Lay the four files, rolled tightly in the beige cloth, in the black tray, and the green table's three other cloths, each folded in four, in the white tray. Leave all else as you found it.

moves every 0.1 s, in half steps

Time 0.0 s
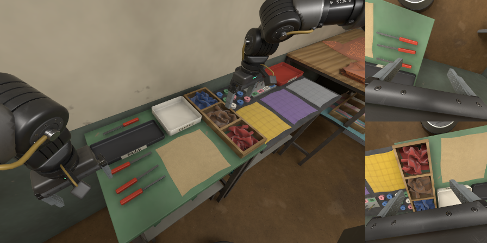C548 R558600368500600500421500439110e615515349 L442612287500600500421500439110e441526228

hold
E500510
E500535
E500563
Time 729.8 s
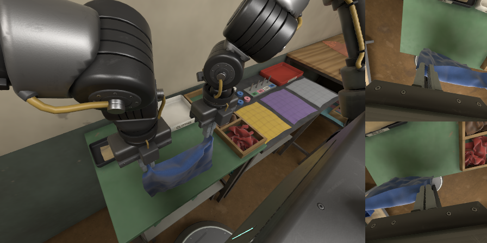C548 R522593321500600500583500555001e567491353 L483593295500600500583500555009e437499259

hold
hold
hold
hold
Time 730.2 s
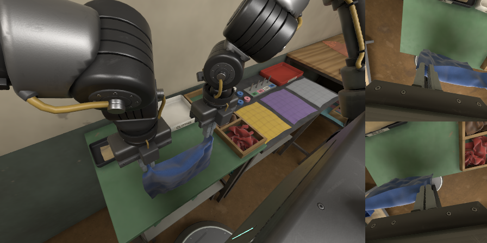C548 R522593321500600501583500555001e567491353 L483593295500600500583500555009e437499259

hold
hold
hold
hold
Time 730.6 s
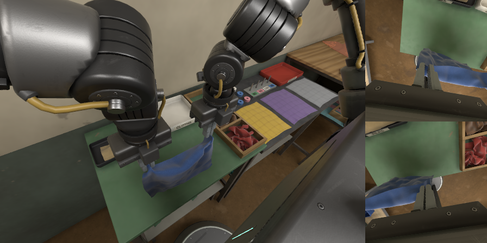C548 R522593321500600501583500555001e567491353 L483593295500600500583500555009e437499259

hold
hold
hold
hold
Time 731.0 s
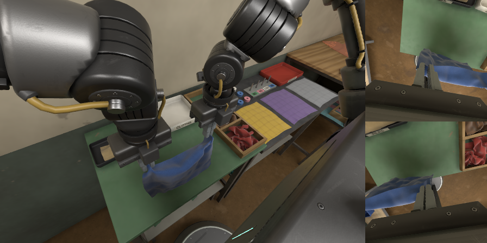C548 R522593321500600501583500555001e567491353 L483593295500600500583500555009e437499259

hold
hold
hold
hold
R504508493 L504506493
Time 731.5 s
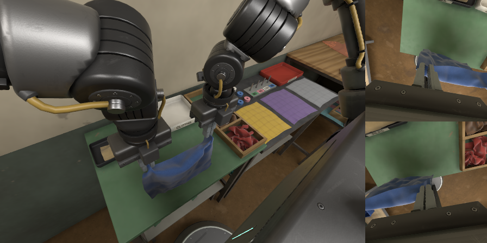C548 R522593321500600501583500555001e567491353 L483593295500600500583500555009e437499259

R511518486 L509512487
R515530481 L512520481
R515536481 L510526480
R509538489497500501500 L507528485
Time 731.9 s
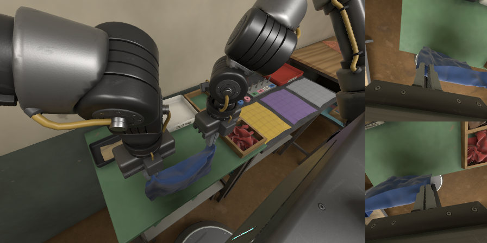C548 R525600317500600500583500555001e563494354 L485598291500600500583500555009e437500261

R502536497 L503526495
R498538503 L500526504
R497536508 L496526507
R495536511e478522505 L494526510
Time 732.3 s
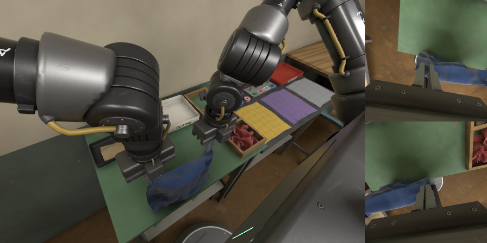C548 R525607318500600499583501555001e558500357 L485603292500600500583500555009e437504265

R492536512e479524508 L491528513
R485534519498500499500 L487530520498500499500
R482534529498500496500 L482532529498500496500e490530512
R475532539496500495500 L476532537496500495500
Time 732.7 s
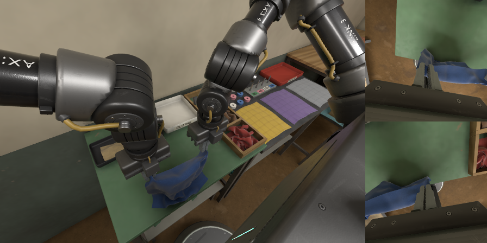C548 R522615323502600498583500555001e554506360 L482610297501600498583500555009e435510269

R471532541495500497500 L471534541493500496500
R471532541495500497500 L470534543495500497500
R473534542495500497500 L470534543497500498500
R473534542497500498500 L471536541498500496500
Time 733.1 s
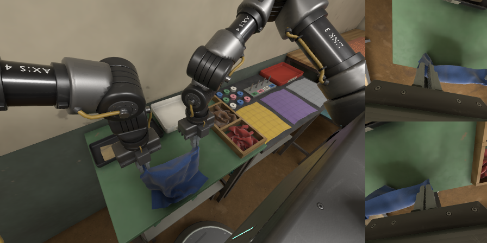C548 R515622332504600494583500555001e554514365 L476617306504600494583500555009e432518272

R471532541497500498500 L472538539
R472532539e488526507 L474538540498500499500
R472532539498500499500 L474538540
R474532540 L474536540498500499500
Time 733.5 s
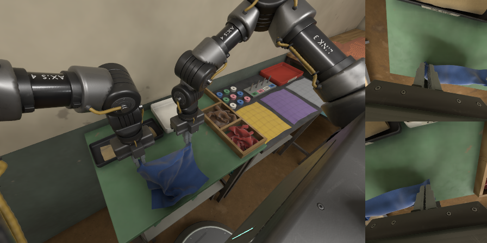C548 R510628339506600492583500555001e551521367 L471624313506600492584500555009e432525277

R475532539498500499500 L474536538
R475532536 L475536536e509524520
R476532534 L476536534
R477530533502500501500 L478536534
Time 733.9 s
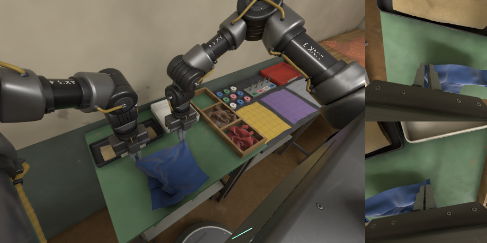C548 R504636348506599491583499555001e549528368 L465633322506599491583500555009e434531281

R480530532e492538509 L480534532
R480530532503500502500e494540510 L480534532502500501500
R481530530e493534507 L478534531503500502500
R480528528503500502500e492534505 L482534529503500502500
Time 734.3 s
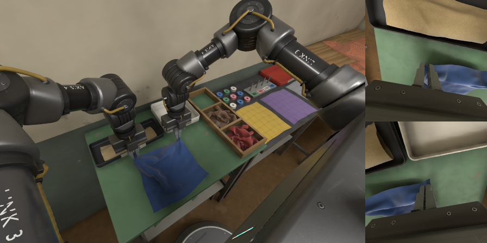C548 R501641354506600492583499555001e547535370 L461640328506600492584499555009e435537285

R482526524503500502500e496536507 L482530524503500502500
R487526520503500502500e497530505 L487526520505500503500
R488524519504500505500e496522502 L488522519505500503500
R490522515506500506500e498520503 L490524515506500506500
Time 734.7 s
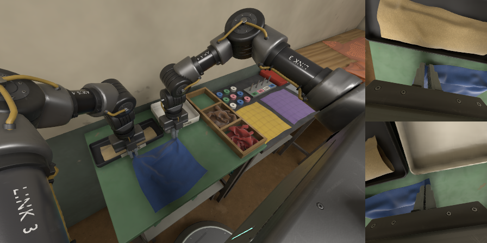C548 R497648359503600495584500555001e546542370 L457646333504600495584500555009e437542287

R490522512508500505500e496514500 L491522513507500507500
R492518512508500505500e499514502 L494518510508500505500
R496512507e501510503 L496514507505500503500
R498504503502500504500e500500500
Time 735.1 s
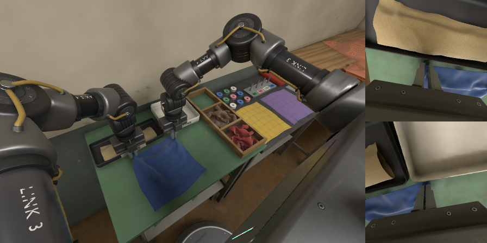C548 R496651361500600499584500555001e545545371 L456650335500600500584500555009e437545288

Re500500500 L499502502
R500500500
hold
hold
hold
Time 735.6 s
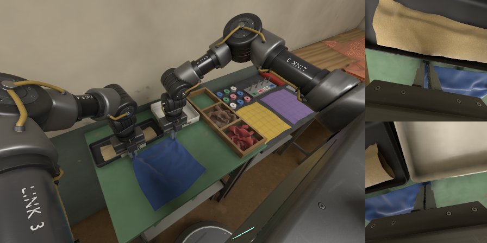C548 R496651361499600500584501555001e545545371 L456650335500600500584500555009e437545288

R500486500 L501484498
R502468501501500498500 L501466498
R502448501 L501444498502500501500
R500432500 L501428498
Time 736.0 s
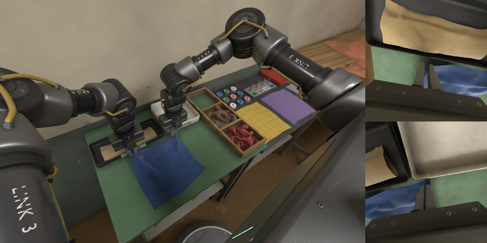C548 R496647362500600500584500555001e546540371 L456645335500600500584500555009e437540287

R500426500 L502420497
R497426501 L503420499
R498426503e510446488 L500422500
R497426505e511446486 L499424502
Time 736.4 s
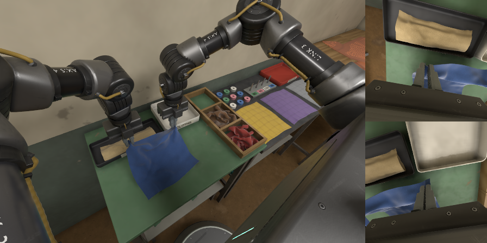C548 R495629362500600500584500555001e549529369 L456627335500600501584500555009e437529283

R497426505e511450486 L499424502
R494426506e511454486 L499422502
R496430507e510456485 L499426502
R497432505 L499430502
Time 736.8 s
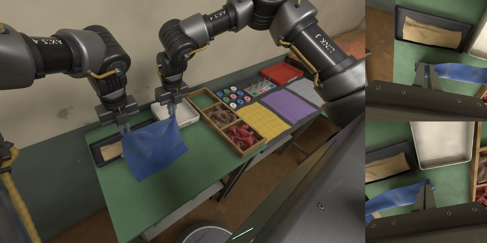C548 R494614363500600500584500555001e552519366 L456611335500600501583500555009e439518279

R498434503 L500434500
R497438501 L500436500e519458486
R499442502 L501440498e520460487
R500448500 L502448497e518466487
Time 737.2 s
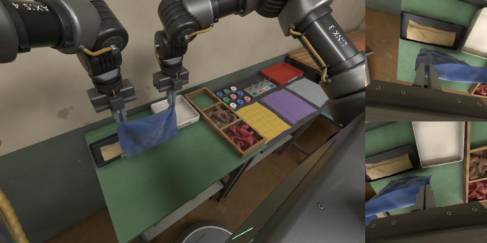C548 R494601364500600500584500555001e554511363 L456597335500600501584500555009e442510276

R500466500 L504466498
R501488498 L503486495
R505514492503500502500 L508512491503500502500
R511532486507500504500 L512532484507500504500
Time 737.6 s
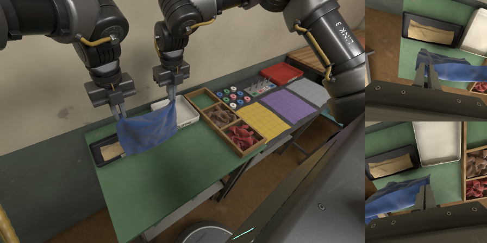C548 R494597363499600501584500555001e555509362 L457593334499600501584500555009e443507274

R516542479507500504500 L516542479508500505500
R518544476507500507500 L519544474508500505500
R521542475507500507500 L523542472508500505500
R522538473507500507500 L524540470507500507500
